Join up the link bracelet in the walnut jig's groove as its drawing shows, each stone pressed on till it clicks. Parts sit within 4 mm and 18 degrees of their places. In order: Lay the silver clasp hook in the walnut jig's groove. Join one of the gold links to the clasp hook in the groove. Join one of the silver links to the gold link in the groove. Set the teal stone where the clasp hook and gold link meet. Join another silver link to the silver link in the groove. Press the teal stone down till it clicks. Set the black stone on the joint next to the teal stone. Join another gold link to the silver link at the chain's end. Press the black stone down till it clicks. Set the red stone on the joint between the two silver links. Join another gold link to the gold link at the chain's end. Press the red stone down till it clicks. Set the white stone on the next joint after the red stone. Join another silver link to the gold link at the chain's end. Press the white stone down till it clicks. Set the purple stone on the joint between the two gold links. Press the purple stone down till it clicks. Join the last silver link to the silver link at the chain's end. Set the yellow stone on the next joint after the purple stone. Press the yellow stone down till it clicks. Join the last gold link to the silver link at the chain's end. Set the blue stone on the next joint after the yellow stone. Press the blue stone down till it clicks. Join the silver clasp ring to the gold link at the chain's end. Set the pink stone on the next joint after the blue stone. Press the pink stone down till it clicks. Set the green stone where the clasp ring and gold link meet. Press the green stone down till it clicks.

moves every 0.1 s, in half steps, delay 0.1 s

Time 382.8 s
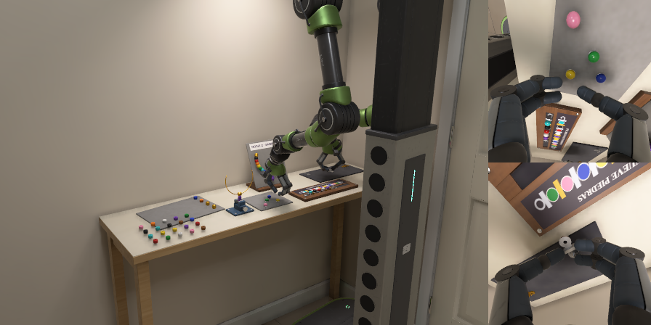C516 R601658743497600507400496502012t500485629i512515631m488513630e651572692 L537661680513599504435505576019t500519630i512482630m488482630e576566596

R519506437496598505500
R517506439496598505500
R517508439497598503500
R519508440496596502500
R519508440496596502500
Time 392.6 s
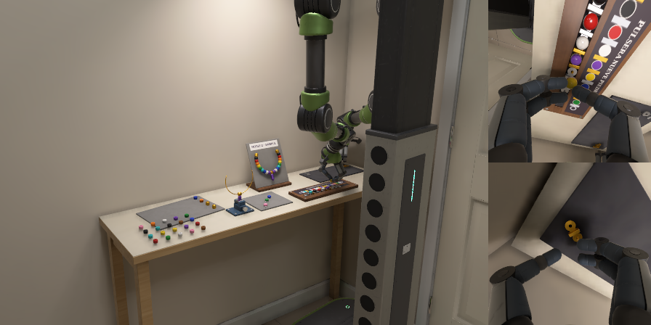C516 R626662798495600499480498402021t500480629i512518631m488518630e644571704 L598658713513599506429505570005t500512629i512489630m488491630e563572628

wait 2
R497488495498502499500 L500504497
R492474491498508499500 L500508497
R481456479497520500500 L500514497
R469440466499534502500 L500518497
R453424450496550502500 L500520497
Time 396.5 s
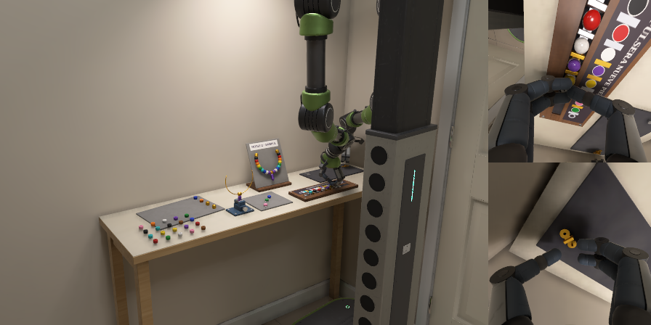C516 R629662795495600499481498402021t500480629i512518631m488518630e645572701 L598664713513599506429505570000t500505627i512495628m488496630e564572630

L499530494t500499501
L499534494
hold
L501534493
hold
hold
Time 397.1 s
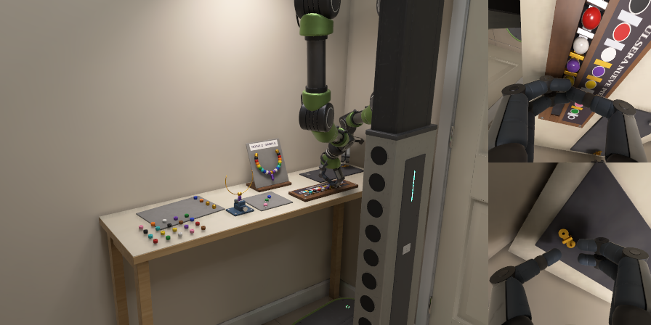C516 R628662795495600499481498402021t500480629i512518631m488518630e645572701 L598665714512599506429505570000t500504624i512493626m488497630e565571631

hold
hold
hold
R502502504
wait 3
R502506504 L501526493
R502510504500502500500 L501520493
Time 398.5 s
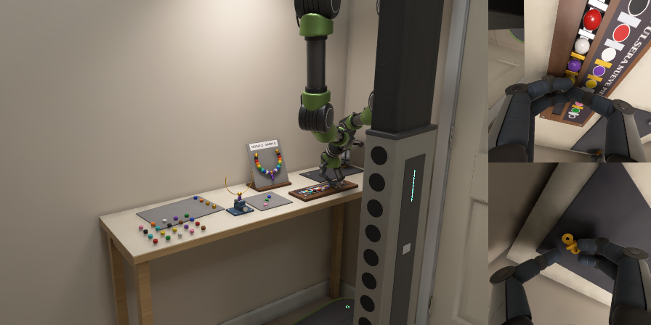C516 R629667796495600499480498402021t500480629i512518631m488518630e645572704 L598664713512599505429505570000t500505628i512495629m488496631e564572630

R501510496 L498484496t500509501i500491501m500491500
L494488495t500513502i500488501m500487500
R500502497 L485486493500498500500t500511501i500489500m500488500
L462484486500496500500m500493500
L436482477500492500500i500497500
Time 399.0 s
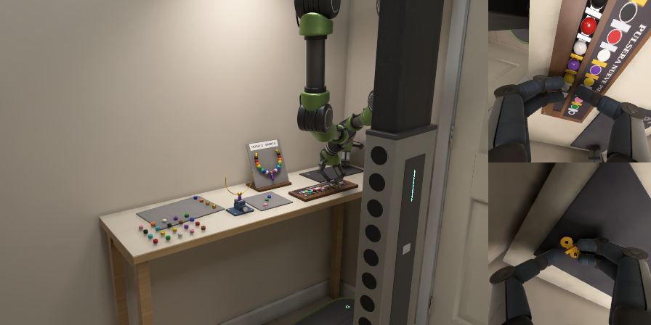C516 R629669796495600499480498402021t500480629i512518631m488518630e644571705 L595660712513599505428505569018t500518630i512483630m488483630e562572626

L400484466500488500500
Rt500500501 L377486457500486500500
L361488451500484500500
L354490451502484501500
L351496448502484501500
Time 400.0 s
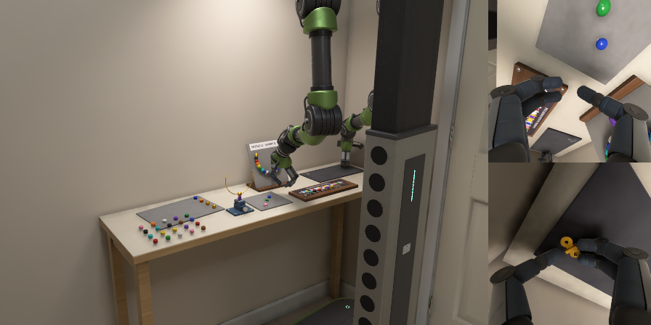C516 R629668796495600499480498402021t500480629i512518631m488518630e644571705 L540658694512599508415506553019t500519630i512482630m488482630e565569602

L433516478500492503500
L462516486
hold
L494504498
hold
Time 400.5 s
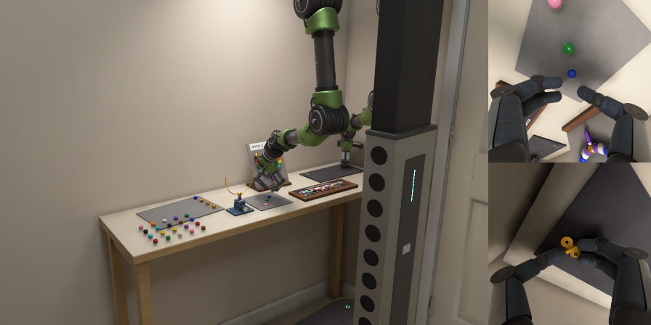C516 R629669796495600499480498402021t500481629i512518631m488518630e644571705 L529661690511599509413505549019t500519630i512482630m488482630e570569605

hold
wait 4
R497502497500498500500t500504500i500495499m500496500
Rt500505500m500495500
R497504497t500501500i500499500m500499500
R500504497t500502499i500498499m500499499
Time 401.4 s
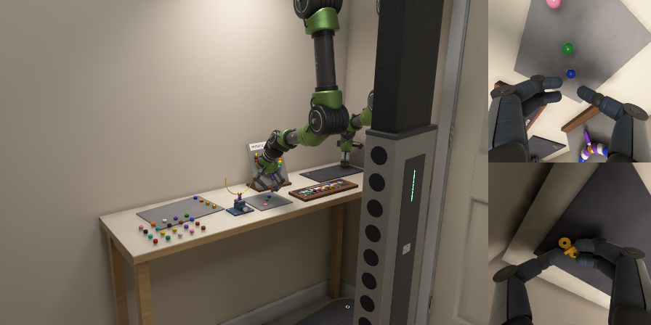C516 R628669796495600500480499402014t500484629i512515631m488515630e644571705 L529661690511599509413505549019t500519629i512482630m488482630e570569605

Rt500502499i500498499m500499499
hold
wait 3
R501498496
R501492496
R501484496
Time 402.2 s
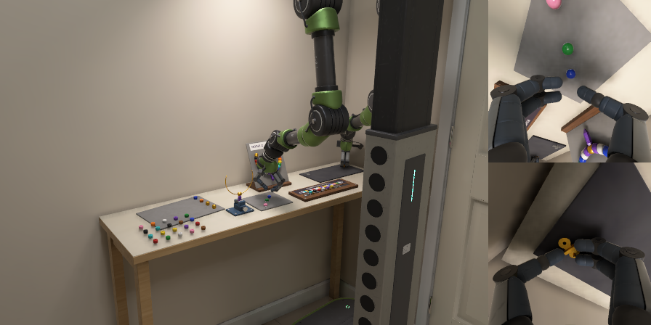C516 R628669796495600499480499402014t500484629i512514630m488514630e644571705 L529661690511599509413505549019t500519629i512482630m488482630e570569605

R501476498
R500474497t500502499
R500474497
R498478499
R501482498
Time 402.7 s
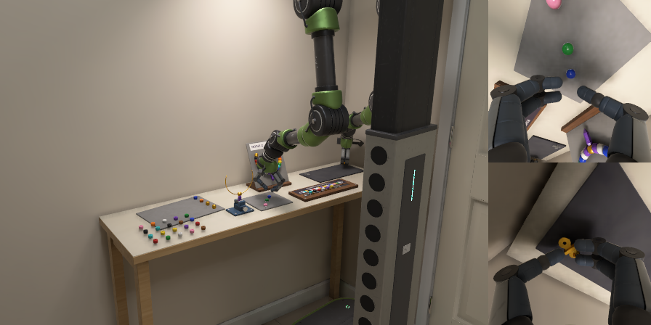C516 R628665796495600499480498402013t500484629i512515630m488514630e645572703 L529661690511599509413505549019t500519629i512482630m488482630e570569605

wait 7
R500498497
hold
hold
R499494494500502500500
R499490489500508500500
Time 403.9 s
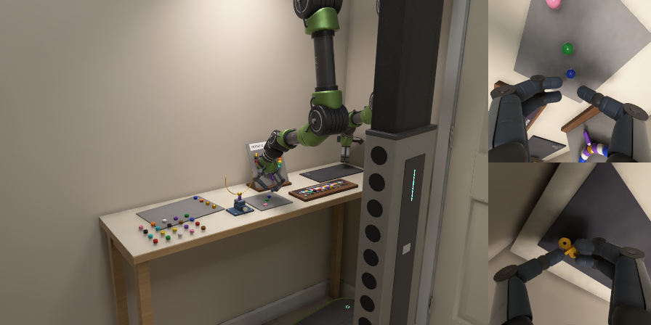C516 R628662796495600499480498402013t500484629i512515630m488514630e645572702 L529661690511599509413505549019t500519630i512482630m488482630e570569605

R496488476499522502500
R494490461499540502500
R489488441499562502500
R487488429500578500500
R486488420503588500500
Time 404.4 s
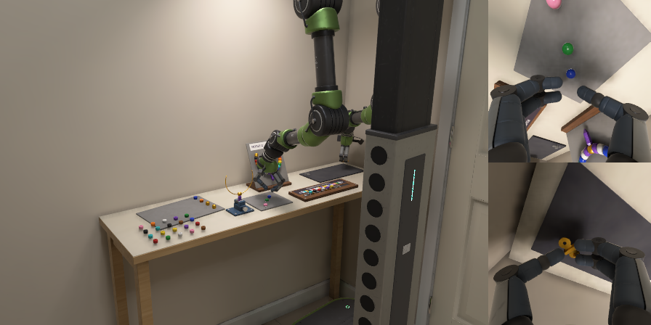C516 R627660790494600499460497408013t500484629i512515630m488514630e646572697 L529661690511599509413505549019t500519630i512482630m488482630e570569605

R484488419503592500500
R484490419502594501500
R484492416500594503500
R484494416500596503500
R484496416500596503500
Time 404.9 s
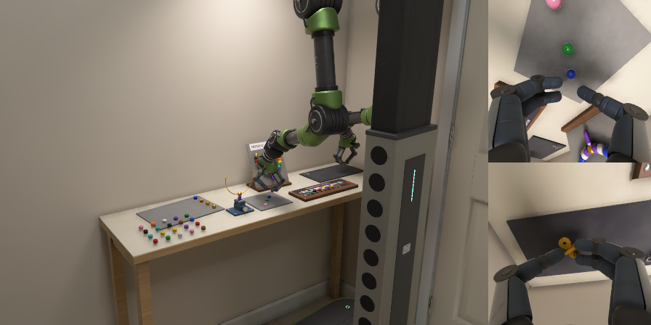C516 R624658773495600505411498454013t500484629i512515630m488514630e649572691 L529661690511599509413505549019t500519630i512482630m488482630e570569605

R482498415499596502500
R482500415497594503500
R482500415499594504500
R482502415499594504500
R482504415499594504500
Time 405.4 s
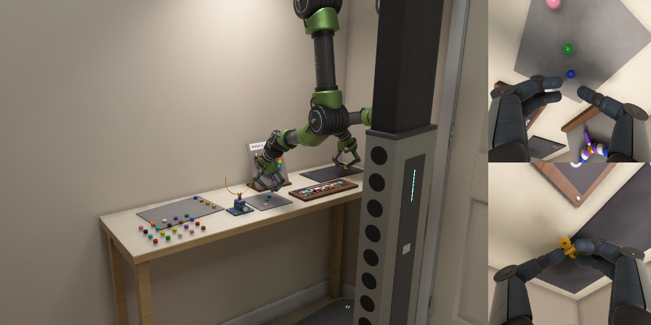C516 R620658753499600509405496531013t500484628i512515630m488514630e652571688 L529661690511599509413505549019t500519630i512482630m488482630e570569605

R482506415497594503500
R482506415497596503500
R482508415497596503500
R481510416499594504500
R481512419497590503500
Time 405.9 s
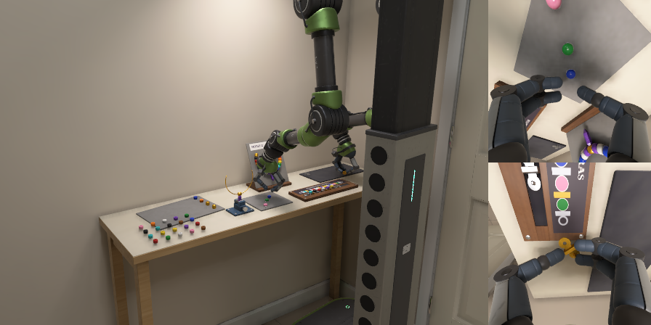C516 R617659736504600509443495582013t500484628i512515630m488514630e656571684 L529661690511599509413505549019t500519630i512482630m488482630e570569605

R482510431497580503500
R485510443496566502500
R490510463497544503500
R495510478497526503500
hold
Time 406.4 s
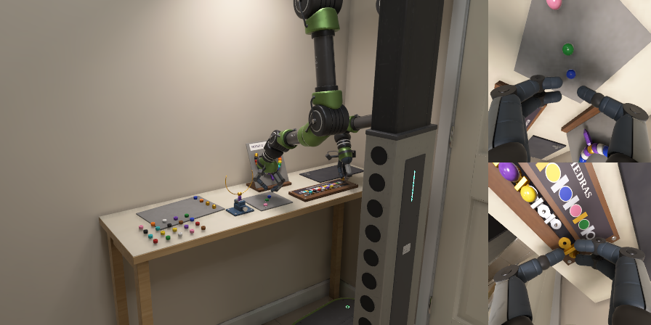C516 R614661722508600504496496600013t500484628i512515630m488514630e661569678 L529661690511599509413505549019t500519629i512482630m488482630e570569605

hold
hold
hold
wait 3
R495502496 L501504498
R492506494 L500510497
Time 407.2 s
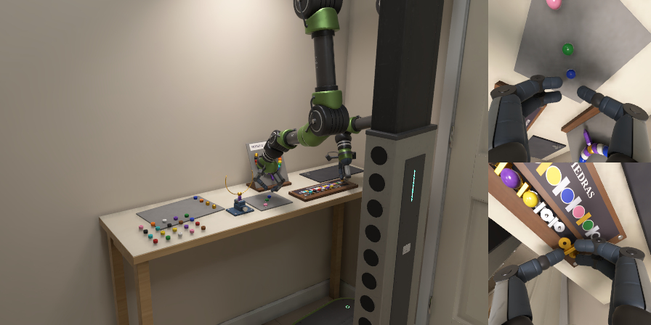C516 R614662721507600503499497600013t500484628i512515630m488514630e661569678 L529661690511599509413505549019t500519629i512482630m488482630e570569605

R486510491500502500500 L500518497
R486512491 L500524497500498500500
R485514493 L501526498
R490514494 L501524498
R493512496 L501518498
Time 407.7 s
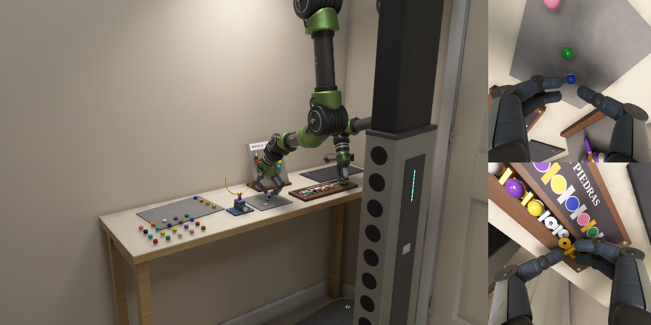C516 R611665719507600503500497600013t500484628i512515630m488514630e661570681 L529665690511599509413505548019t500519630i512482630m488482630e569570607

R500510497 L500512500
R501508498
R501506498
L501500498
hold
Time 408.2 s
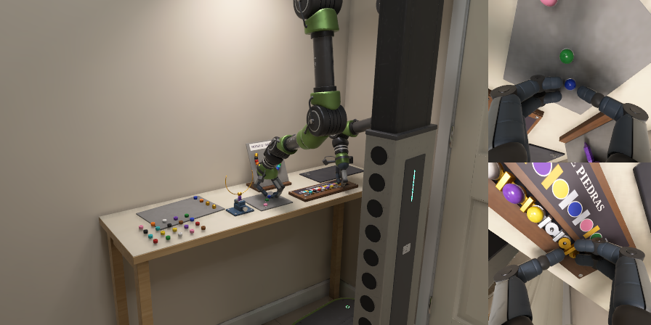C516 R610667719507600503500497600013t500484628i512515630m488514630e660570681 L529667690511599509413505548019t500519630i512482630m488482630e569570608

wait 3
Rt500501500 Lt500495500i500505500m500505500
Rt500501500i500499500
Rt500498500i500502500m500502500 Lt500495500i500505500m500505500
Rt500497500i500503500m500503500 Li500502500m500502500
Lt500498498i500502499m500502499
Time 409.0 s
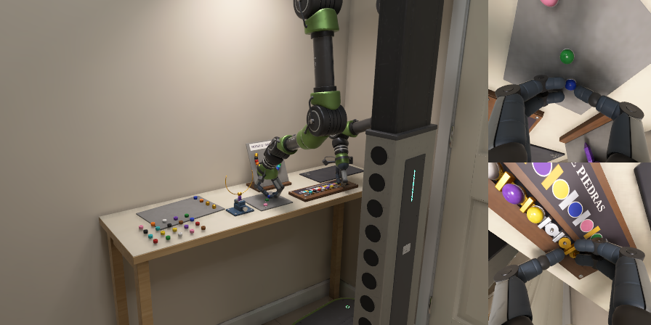C516 R610667719507600503500497600015t500484629i512516631m488515630e660570681 L529668690511599509413505548010t500514629i512487630m488487630e569570608

Lt500497498i500502499m500502499
hold
hold
Lt500499500
R501496498 Li500502499
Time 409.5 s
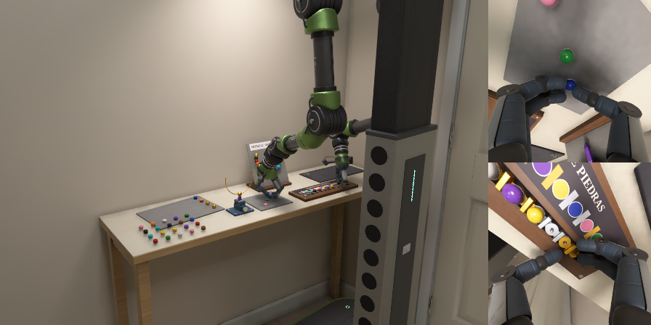C516 R610667719507600503500497600019t500482629i512517631m488517630e660570681 L529668690511599509413505548006t500512628i512487630m488489630e569570608

R501490498
R501484498i500501500
R500480500m500501501 L500496500
R500478500t500499501 L500492500
R500480500 L501486498
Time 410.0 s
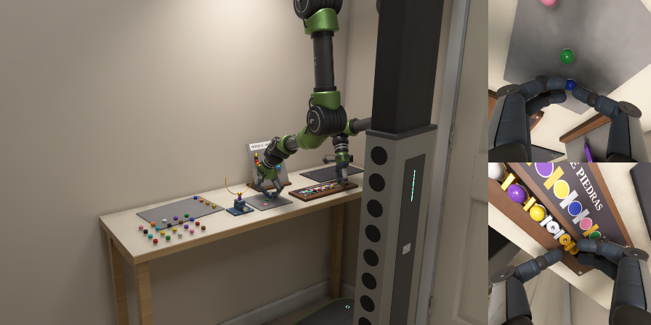C516 R610665719507600503500497600019t500482629i512518631m488517630e661570681 L529667690511599509413505548006t500512628i512487630m488489630e569570608

R501484498 L501480498
R501488498 L501476498
R500494500 L501474498
L501476498
L500480500
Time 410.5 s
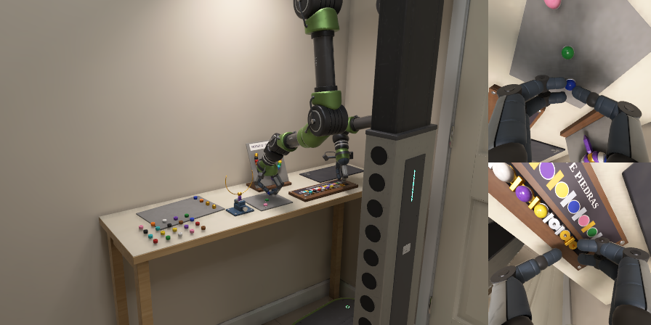C516 R610661719507600503500497600020t500481630i512518631m488518631e662569680 L529663690511599509413505548006t500512628i512487630m488489630e570570606

L500488500i500503499
L500494500
hold
Lm500501500
hold
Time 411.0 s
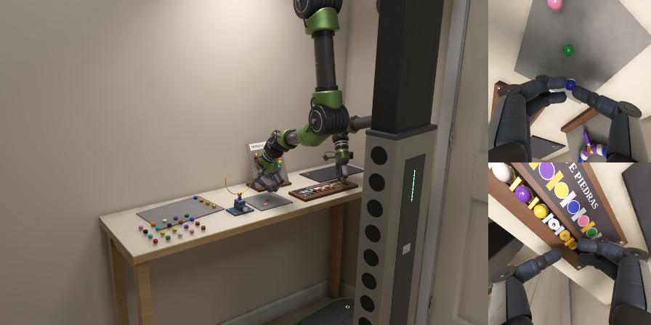C516 R610661719507600503500497600020t500481630i512518631m488518631e662569680 L529661690511599509413505548006t500512628i512488631m488490630e570569605

hold
R503500500500492500500t500502499i500499499m500499499 Lt500498500
R503502500499484502500t500503498i500498499m500498499
R503506500499476502500t500501500i500499500m500499500
R502510501497470503500t500502499i500498500m500498500
R503514503499472502500 Li500504498m500501500
R503516500499480502500t500499501i500500501m500500501
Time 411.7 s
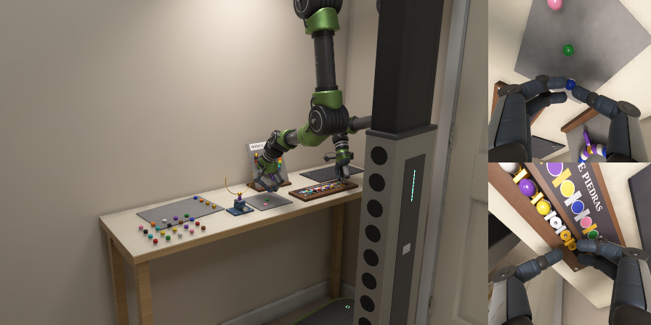C516 R611662719506600503488497599017t500483629i512517630m488517630e661570681 L529661690511599509413505548005t500511629i512488631m488490630e570569605

R503518500499488502500t500499501
R501516498
R500514500500498500500
R500508500
R500504500
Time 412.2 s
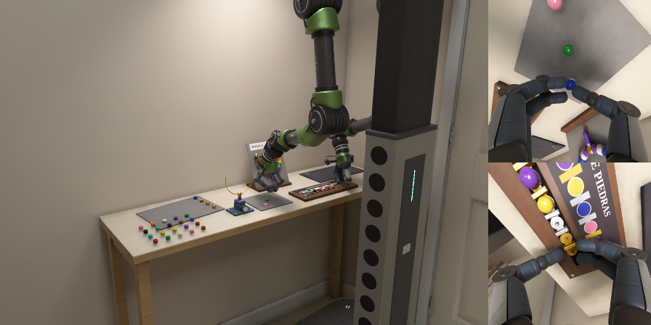C516 R611666719504600503478498598017t500483629i512517631m488516631e660570682 L529661690511599509413505548005t500512629i512488631m488491629e570569605

R500502500
R499500502
R499500502
R500500503
R500500503
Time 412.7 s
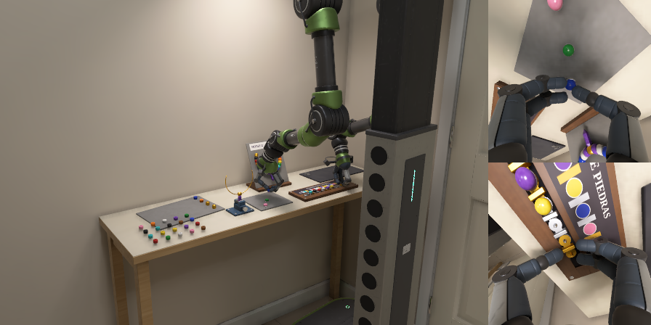C516 R611667720505600503478498598017t500483629i512517631m488516631e659570683 L529661690511599509413505548005t500512629i512488631m488491629e570569605

hold
hold
R500500500
Rt500497501i500502500m500502500
hold
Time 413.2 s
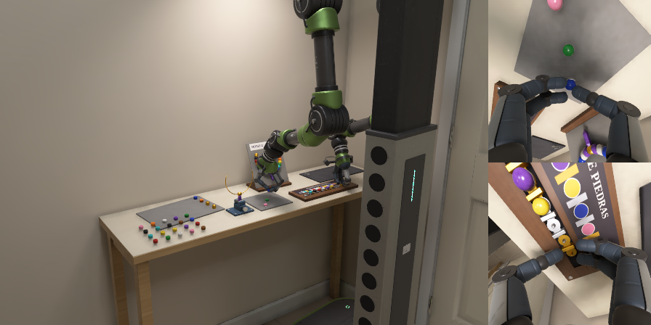C516 R610667720505600503478498598017t500483629i512517631m488516631e659570683 L529661690511599509413505548005t500512629i512488631m488491629e570569605

hold
Rt500497501
hold
R501496498
R501492498
R501486498t500499500
R501482498t500501500
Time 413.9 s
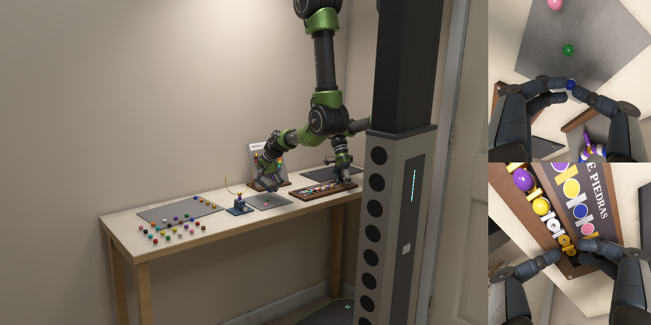C516 R610666720505600503478498598023t500479630i512519631m488518631e659570683 L529661690511599509413505548005t500512629i512488631m488491629e570569605

R501480498
R500478500
R500482500
R500486500
hold
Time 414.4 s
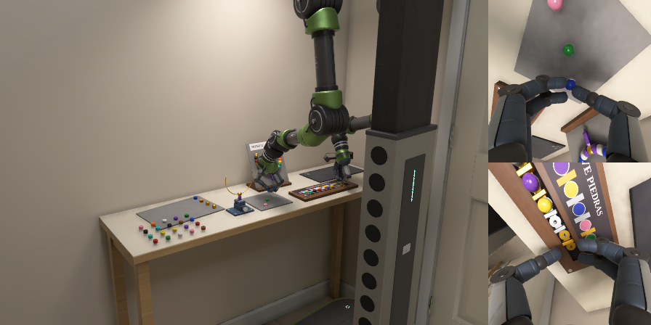C516 R610662720504600503478498598022t500480630i512519631m488518631e661570682 L529661690511599509413505548005t500512629i512488631m488491629e570569605

hold
hold
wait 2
R499494502503498503500 L507494501500502500500
R494488508505492504500 L517488504
R482484524506478505500 L542482512500504500500
